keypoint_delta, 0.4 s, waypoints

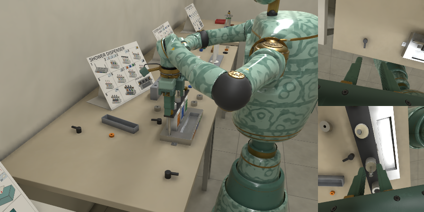R 87 556 1240, -1 100 -1, 95 1 -31, 25. L 36 460 896, 0 100 0, 28 0 96, 39. Base. Camera 730, 0 45 89, 100 0 0

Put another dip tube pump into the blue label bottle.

R493451548492500503509500497 L500500500 B500500500
